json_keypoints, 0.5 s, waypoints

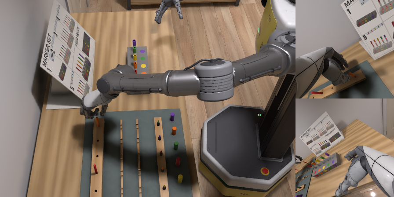R 526 -187 139, -2 90 -43, 91 -16 -38, 104, tips 9 -10 133, 25 112 135, 6 113 135, -11 113 131. L 749 396 120, 0 0 -100, -96 -27 0, 22, tips 15 -31 134, 26 -70 135, 7 -70 135, -11 -43 71. Base. Camera 460 1104 1145, 8 -62 -78, -99 -13 0
{"right": {"points": [528.3, -295.1, 190.3, 469.9, -176.6, 162.6, 582.7, -196.5, 115.9], "thumb": [8.8, -10.0, 133.1], "index": [24.8, 112.3, 134.9], "middle": [6.5, 112.7, 135.3], "ring": [-11.4, 113.1, 131.3]}, "left": {"points": [748.7, 396.2, 239.8, 728.3, 390.0, 119.8, 769.2, 401.3, 119.8], "thumb": [15.4, -31.5, 134.2], "index": [25.6, -70.1, 135.3], "middle": [6.9, -70.2, 135.4], "ring": [-10.6, -43.3, 71.3]}, "base": [0.0, 0.0, 0.000]}

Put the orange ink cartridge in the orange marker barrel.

{"right": {"points": [528.1, -295.0, 190.5, 469.8, -176.5, 162.6, 582.6, -196.4, 116.0], "index": [24.9, 112.2, 134.9], "middle": [6.5, 112.7, 135.4], "ring": [-11.4, 113.0, 131.4]}, "left": {"points": [748.2, 395.1, 218.0, 727.9, 389.8, 98.0, 768.0, 401.3, 98.0], "thumb": [15.3, -32.4, 134.2], "index": [25.6, -69.5, 135.3], "middle": [6.9, -69.4, 135.4], "ring": [-10.6, -43.3, 70.9]}, "base": [0.0, -0.1, 0.000]}
